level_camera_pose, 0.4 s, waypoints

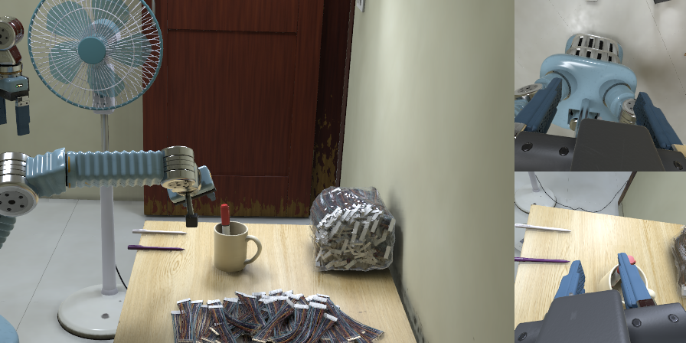R -102 701 1645, 15 61 77, 92 -37 11, 45. L -571 604 1826, 0 100 0, 72 0 -69, 94. Camera 1571, 1 36 93, 100 -4 0
R474675661515561577592463511045 L357651707500600500572500431094

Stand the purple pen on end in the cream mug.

R461678666525578557569444546054
